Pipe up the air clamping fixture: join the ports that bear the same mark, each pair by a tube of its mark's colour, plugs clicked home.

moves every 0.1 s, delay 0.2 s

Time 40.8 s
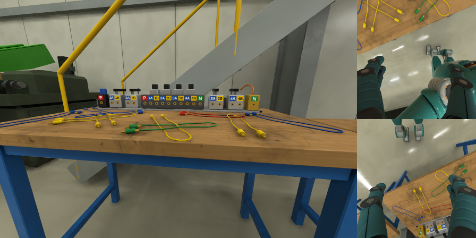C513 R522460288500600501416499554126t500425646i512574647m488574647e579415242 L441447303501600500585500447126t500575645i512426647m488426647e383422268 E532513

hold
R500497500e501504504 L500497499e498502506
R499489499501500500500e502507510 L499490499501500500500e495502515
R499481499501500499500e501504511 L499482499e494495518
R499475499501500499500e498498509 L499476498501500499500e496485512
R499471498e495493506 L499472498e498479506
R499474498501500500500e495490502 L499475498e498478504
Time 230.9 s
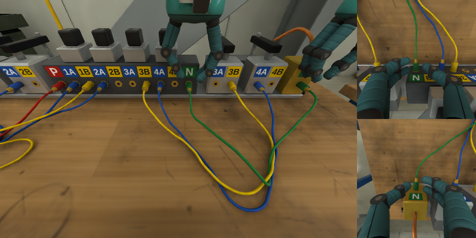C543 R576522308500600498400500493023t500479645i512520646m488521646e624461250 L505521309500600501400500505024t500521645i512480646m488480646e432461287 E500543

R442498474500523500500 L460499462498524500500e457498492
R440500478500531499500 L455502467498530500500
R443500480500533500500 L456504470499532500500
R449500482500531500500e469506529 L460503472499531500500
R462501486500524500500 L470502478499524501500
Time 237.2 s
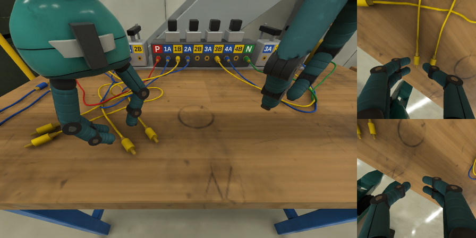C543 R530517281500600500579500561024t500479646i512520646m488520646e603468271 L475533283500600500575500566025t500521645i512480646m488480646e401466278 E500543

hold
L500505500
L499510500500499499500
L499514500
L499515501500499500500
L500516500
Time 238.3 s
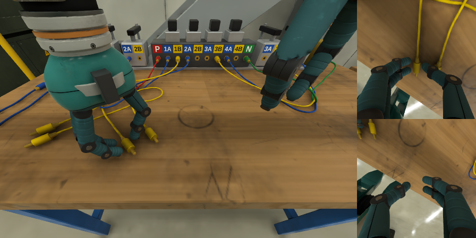C543 R529517281500600500579500561024t500479646i512520646m488520646e603468271 L474544283500600500574500567018t500518645i512482646m488483646e401472277 E500543

L499503499t500496500i500504500
Lt500498500i500504500m500499500
Lt500500499i500504500m500499500
Li500504500
Lt500494498i500503499m500505499
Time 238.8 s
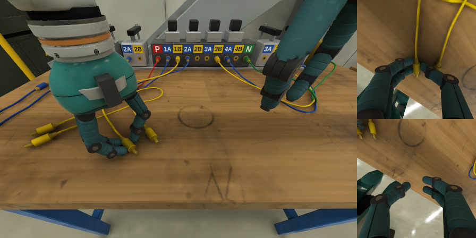C543 R529518281500600500579500561024t500479646i512520646m488520646e603468271 L475544283501600501574499567011t500515646i512487646m488486647e401472277 E500543

Lt500482493i500510496m500512496
Lt500473486i500517491m500519491
L500502500t500473485i500520490m500522490
L500498500
R499500501 L500492500m500522490
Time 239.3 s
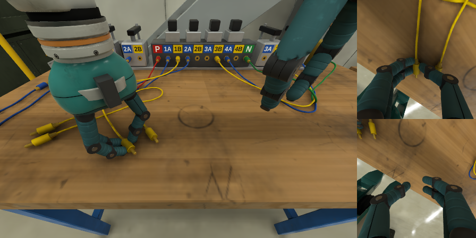C543 R529518281500600500579500561024t500479646i512520646m488520646e603468271 L475544283500600500574500567007t500512644i512489646m488487646e401472277 E500543

R491501502 L500484500t500475486
R480503504 L499479500
R466504506 L492472499
R456505508 L485466499
R451505509 L473471498
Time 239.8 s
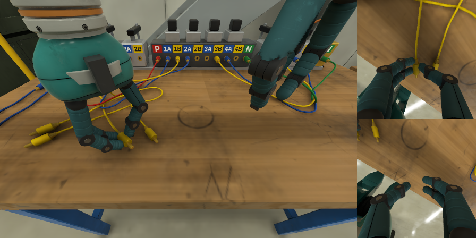C543 R525518282500600500579500561024t500479646i512520646m488520646e598469273 L474538283500600500574500567006t500512644i512489646m488488646e400469277 E500543

R450507509 L463480497
R450510509 L458486496499500500500
R453514508 L457489496
R461521507 L459490496
R470527505e473511501 L463491496
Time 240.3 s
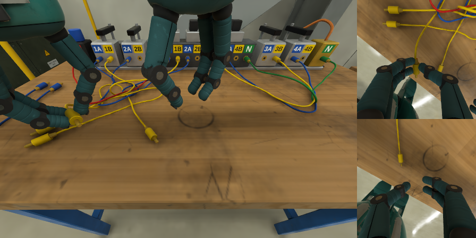C543 R499522287501600499579500561024t500479646i512520646m488520646e573472283 L459524282500600500574500567006t500512644i512489646m488488646e385458267 E500543

R481526503e483510500 L472493498
R489518502 L482496499
R496509501500500501500 L492498500
hold
L500500500
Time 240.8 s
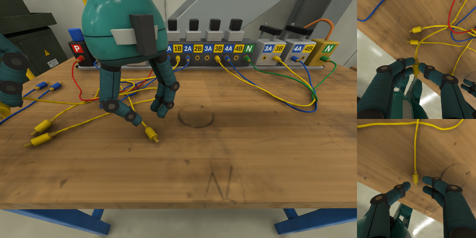C543 R484533290501600500579500561024t500479646i512520646m488520646e559477284 L441520280500600500574500567006t500512644i512489646m488488646e372452252 E500543

R500500500
R499501500
R499505500500501500500
R499509500500502500500
R499512501500503500500
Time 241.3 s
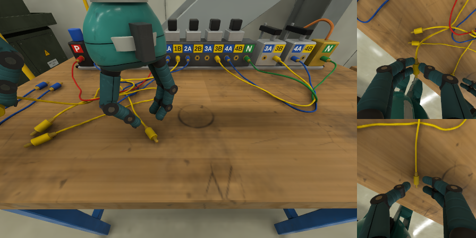C543 R484535290500600500579500561024t500479646i512520646m488520646e559477284 L440520280500600500574500567006t500512644i512489646m488488646e372452252 E500543

R499514501
R500515500
R501513500t500505500i500496500m500497500
R500511500i500495500m500496500
R500509500t500506500
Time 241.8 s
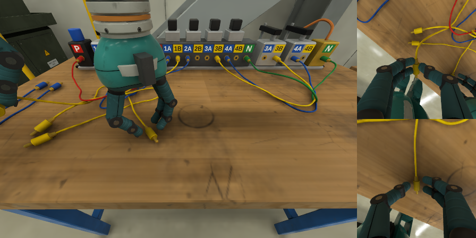C543 R484542290500600500581500558024t500479646i512520646m488520646e558481283 L440520280500600500574500567006t500512644i512489646m488488646e372452252 E500543

R500505500t500505500i500495500m500496500
Rt500505500i500495500m500496500
R501504500500501500500t500505500i500495500m500496500
Rt500506499i500495500m500496500
Rt500501499i500499500m500499500
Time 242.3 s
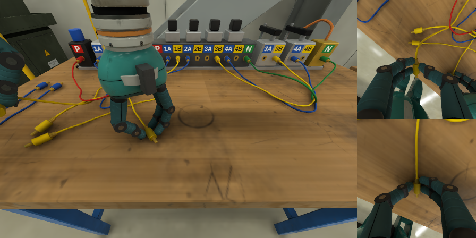C543 R483544290499600500581501559011t500486646i512513647m488515646e558483283 L440520280500600500574500567006t500512644i512489646m488488646e372452252 E500543

Rt500512495i500492497m500492497
Rt500522488i500485492m500484493
Rt500529483i500479489m500479490
hold
R501502500
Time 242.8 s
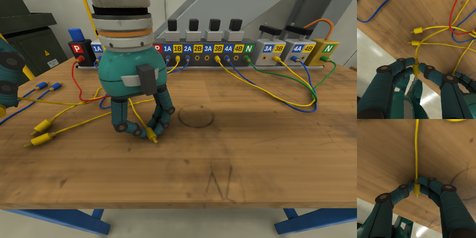C543 R484544290499600500581501558007t500488645i512511646m488513646e558483282 L440520280500600500574500567006t500512644i512489646m488488646e372452252 E500543

R501498500
R501492500 L501499500500499500500
R501482501 L508497501500493500500
R503473500500499500500 L516494502500486500500
R514465499500493500500 L526491503500478501500e518498523
R528459499500486500500 L535488504500471501500e526496530
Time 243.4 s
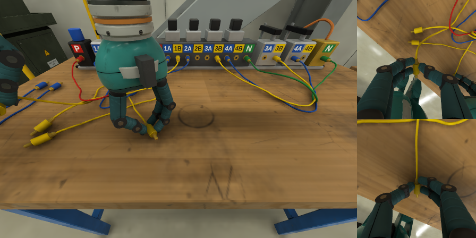C543 R484540290499600500581500558006t500489644i512511646m488513646e559481283 L442519280500600500571500571006t500512644i512489646m488488646e372452253 E500543

R544464499500478500500 L540486504500467500500
R554474498500471499500 L540486504500466500500
R557478498500467499500 L540485504501466500500
R557478498500466500500 L540486504501465500500
R558478497499466500500 L540486504500465500500
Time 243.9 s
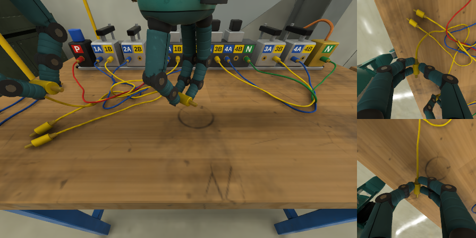C543 R505521289500600501554500584006t500489644i512511646m488513646e582469281 L462512282500600500519500598006t500512644i512489646m488488646e390450271 E500543

R558479497499465499500e553480474 L540486504500465500500
R557479498500465499500 L540486504500465500500
R557478498500465500500 L540486504500465500500e540486515
R557478497499465500500 L540485504500466500500
R557479497499466499500 L540485504501466500500
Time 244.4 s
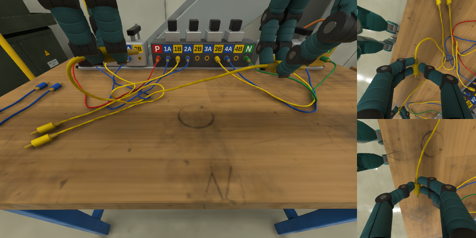C543 R534510287499600501498499600006t500489644i512511646m488513646e606461269 L482505284500600500460500592006t500512644i512489646m488488646e407447280 E500543

R554480498500468499500 L537487504501468500500
R548481498500471500500 L533488504500471500500
R536486499500477500500 L525491503500478500500
R524491499499484499500 L517494502500485499500
R511496500499492499500 L508497501500492499500
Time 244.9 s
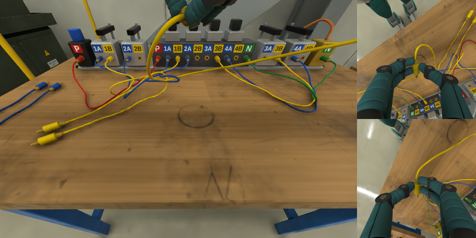C543 R564498286499600500441499581006t500489644i512511646m488513646e626452246 L503497286500600500415500552006t500512644i512489646m488488646e428440285 E500543

R503498500
hold
R500500500
hold
hold
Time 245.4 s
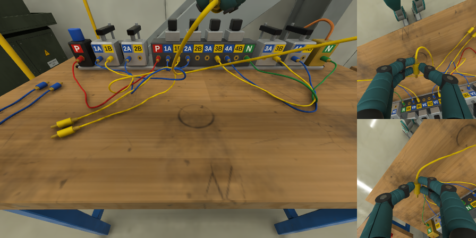C543 R570495285500600500430500571006t500489644i512511646m488513646e629449241 L508495286500600500408500540006t500512644i512489646m488488646e433439285 E500543

hold
hold
hold
B501499500
B505495500
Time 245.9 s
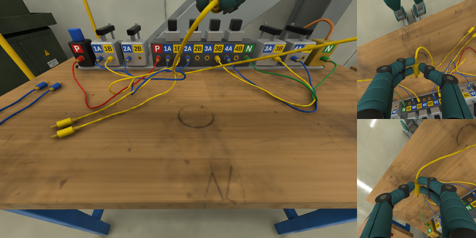C543 R570495285500600500430500571006t500489644i512511646m488513646e629450241 L508495286500600500408500540006t500512644i512489646m488488646e433439285 E500543

B512489500
B519483500
B525477500
B530473500
B534470500
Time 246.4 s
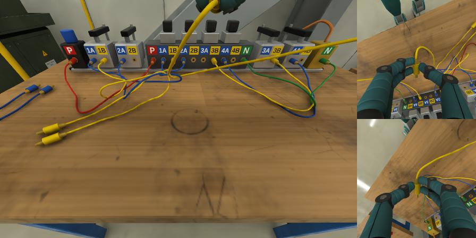C543 R570495285500600500430500571006t500489644i512511646m488513646e628450240 L508495286501600500408501540006t500512644i512489646m488488646e432439284 E500543

B537467501
B538466501
B538465500
B538465500
B537467500
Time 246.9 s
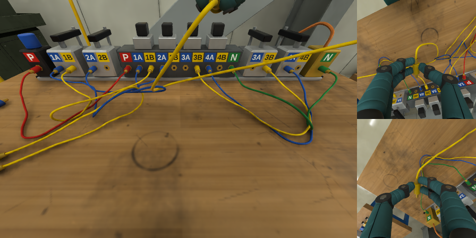C543 R570495285500600500430500571006t500489644i512511646m488513646e627450238 L508495286500600500408500540006t500512644i512489646m488488646e431439282 E500543

B534470500
B530473500
B525477501
B519482501
B513488500
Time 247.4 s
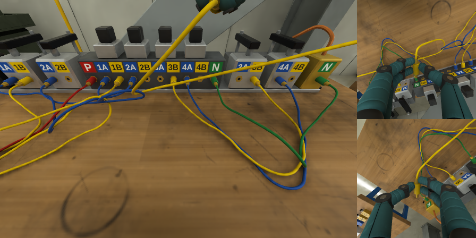C544 R570496285500600500430500571006t500489644i512511646m488513646e627450239 L508495286500600499408500540006t500512644i512489646m488488646e431439283 E500543

B507494500
hold
hold
hold
hold
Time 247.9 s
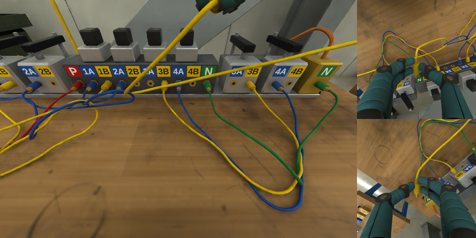C543 R570495285500600500430500571006t500489644i512511646m488513646e629450241 L508495286500600500408500540006t500512644i512489646m488488646e433439285 E500543

hold
hold
hold
hold
R500508504500494500500 L500508503500498500500
R500518508500487500500 L500518508500495500500
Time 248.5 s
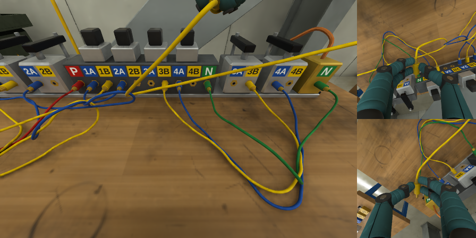C543 R570495285500600500430500571006t500489644i512511646m488513646e629450241 L508495286500600500408500540006t500512644i512489646m488488646e433439285 E500543

R500529513500480500500 L500529513500492500500
R501536517500474501500 L500536516500489500500
R501541518500471501500 L501541518500488500500
R500542519501471500500 L501542519500488500500
R500541520501472500500 L500541520500489500500e505521502
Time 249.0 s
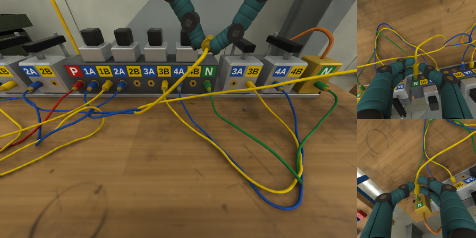C543 R570507291500600499413500549006t500489644i512511646m488513646e628456244 L508507291500600499404500529006t500512644i512489646m488488646e433445286 E500543

R500539521501474500500 L500540521501490500500
R500534525501480500500 L500534524501492500500
R500528527500487500500 L500527526500495500500
R501517524500494500500 L500517524
R500508517 L500509517501499500500
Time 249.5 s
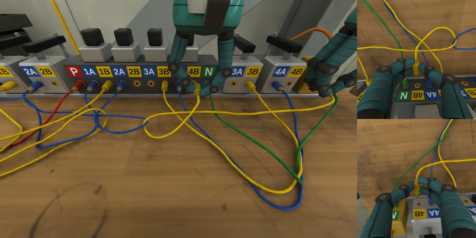C543 R571529302500600500400500502006t500489644i512511646m488513646e624469250 L508529303500600500400500509006t500512644i512489646m488488646e436458287 E500543

R500503508501500500500 L501504508
R500501502
hold
hold
hold
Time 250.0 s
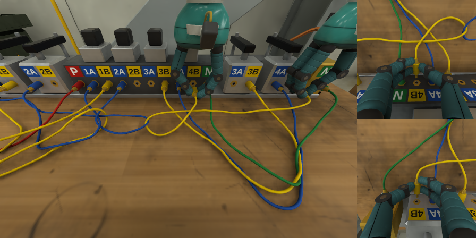C543 R571534310500600500400500496006t500489644i512511646m488513646e620473254 L508534311500600500400500507006t500512644i512489646m488488646e439462287 E500543

hold
R500500502 L499499502
R500500504 L499499505
R500500505 L499499506500501500500
R500500505 L500500505
R500500505 L500500505
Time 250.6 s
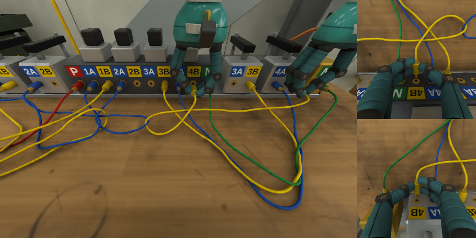C543 R571534311500600500400500497006t500489644i512511646m488513646e619473255 L508534312500600500400500508006t500512644i512489646m488488646e439462287 E500543

R500500505 L500500506
R500500506 L500500506
R500499506 L500500506
R501499506 L500500506
R500499507 L500499507
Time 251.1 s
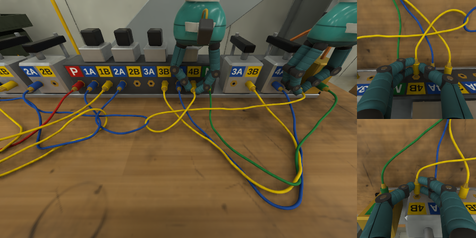C543 R571534314500600499400500497006t500489644i512511646m488513646e618473256 L508534315500600500400500508006t500512644i512489646m488488646e440462287 E500543

R500499508 L500499508
R500499510 L500499509
R500499509 L500499509
R500498511 L500499511
R500499513 L500499513
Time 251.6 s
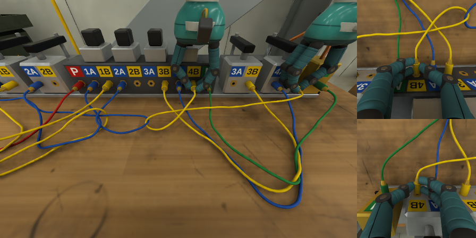C543 R571534316500600499400500497006t500489644i512511646m488513646e617474258 L508534317500600499400500508006t500512644i512489646m488488646e441463288 E500543

R500499514 L499499515
R500498516 L499499516
R500498516 L499499518
R500497517 L500498518
R500501503500500500500 L500501503500500500500
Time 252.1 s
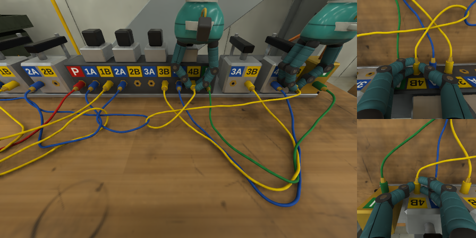C543 R571534318500600498400500496006t500489644i512511646m488513646e615474260 L508534319499600498400499509006t500512644i512489646m488488646e443463288 E500543

R500501502501501500500 L499501502501499499500
hold
L499500504501500500500
hold
hold
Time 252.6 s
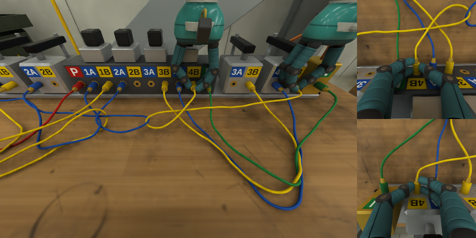C543 R571535317500600498400500497006t500489644i512511646m488513646e616474259 L508534318500600499400500508006t500512644i512489646m488488646e442463288 E500543

R499498503502500501500 L499499502502499499500
R499498501 L499499501
hold
hold
R500500500500500500500
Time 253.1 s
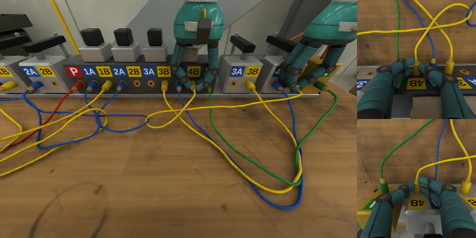C543 R571534317500600499400500497006t500489644i512511646m488513646e616474258 L508534318500600500400500508006t500512644i512489646m488488646e440463287 E500543

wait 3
Rt500526485i500479490 Lt500478488i500517492m500518491
Rt500521489i500484493m500483493 Lt500490496i500507497m500508497
Rt500507496i500495497m500494497 Lt500501500i500499500m500499500
Rt500495500i500505500m500503500 Lt500502500i500498500m500498500
Rt500492502i500507501m500505501 Lt500503500i500498500m500498500
Rt500492502i500507501 Lt500503500i500498500m500498500
Ri500504501 Li500498500
Rt500499500i500501500m500501500 Lt500501500m500498500
L500499500
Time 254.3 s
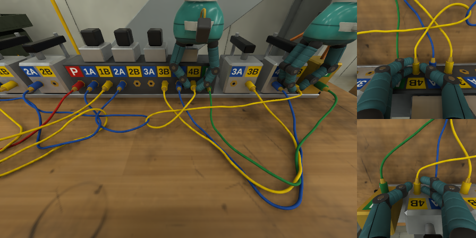C543 R571535317500600499400500497019t500481646i512518647m488518647e617474258 L508534318500600500400500508014t500516644i512485646m488484647e440463287 E500543

R500496500 L500496499
R500490499t500498500i500502500m500503500 L501492497t500501500i500498500m500497500
R500483495 L501485494t500503501i500496500m500496500
R499477490m500502500 L500478490t500504501i500496500m500497500
R498470478 L499471479t500504501
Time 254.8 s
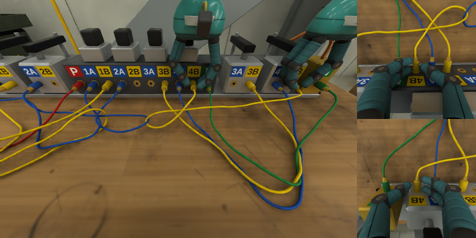C543 R571532316500600499400500497022t500480646i512519647m488519647e617473258 L508531317500600500400500508017t500517645i512483646m488482647e440462287 E500543

R495466465 L496466467
R479474465500495499500 L480473466500495501500i500499500
R457487473500488500500 L459486473499488501500e456486494
R442497483500479500500 L445496482499479500500e446490490
R438499489500472500500 L440500488499471500500e443494484
